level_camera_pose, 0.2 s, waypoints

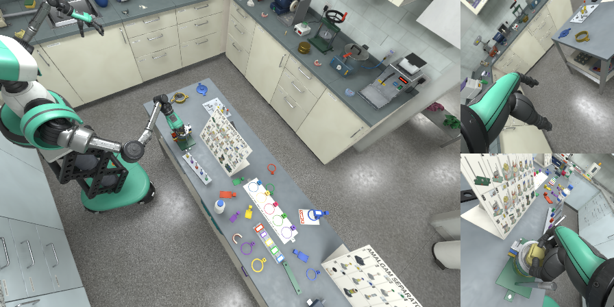R -184 1105 723, 14 99 10, 59 0 -81, 13, tips 17 27 107, 17 65 108, 7 45 63, -10 43 56, -22 42 51. L -749 888 1229, 0 100 0, -93 0 -37, 94, tips 15 8 124, 23 -99 126, 7 -102 126, -10 -40 66, -22 -39 60. Base. Camera 1214, 9 88 46, 99 -10 0
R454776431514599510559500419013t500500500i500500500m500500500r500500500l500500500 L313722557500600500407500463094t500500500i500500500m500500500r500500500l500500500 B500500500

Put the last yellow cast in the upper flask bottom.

R454778431514599510559500419000t501511495i502487494r500499500l501500501 Li500497499r500500499
